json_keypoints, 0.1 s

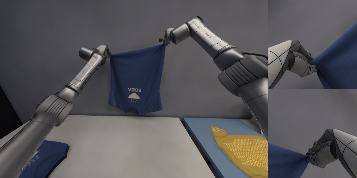R 937 -241 742, 84 -9 -54, 54 -5 84, 0, tips 17 39 135, 26 52 135, 7 57 138, -11 51 131. L 954 196 644, 81 -21 -54, -53 13 -84, 0, tips 18 -44 134, 26 -55 136, 6 -53 136, -11 -51 131. Base. Head 0 22. Camera 152 0 682, 93 0 -38, 0 -100 0
{"right": {"points": [836.4, -231.1, 807.5, 931.3, -241.0, 734.0, 942.1, -242.0, 750.8], "thumb": [16.5, 38.8, 134.9], "index": [25.6, 51.8, 135.0], "middle": [6.6, 56.6, 137.9], "ring": [-11.3, 51.5, 131.3]}, "left": {"points": [856.6, 220.7, 709.1, 949.1, 197.1, 635.6, 959.6, 194.4, 652.4], "thumb": [17.5, -44.5, 134.2], "index": [26.4, -55.2, 136.1], "middle": [6.0, -52.7, 136.0], "ring": [-11.1, -51.0, 131.4]}, "base": [0.0, 0.0, 0.000], "head": [-0.001, 0.382]}

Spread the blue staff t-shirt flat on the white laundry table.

{"right": {"points": [837.3, -230.6, 791.7, 932.1, -239.8, 718.1, 943.0, -241.0, 734.9], "thumb": [22.3, 81.4, 113.3], "index": [17.9, 29.4, 123.5], "middle": [5.3, 39.0, 128.6]}, "left": {"points": [858.1, 221.0, 694.0, 950.5, 197.4, 620.4, 961.0, 194.7, 637.2], "thumb": [22.8, -83.0, 112.9], "index": [18.5, -30.5, 123.5], "middle": [5.5, -38.9, 128.3]}, "base": [0.2, 0.0, 0.000], "head": [-0.001, 0.384]}
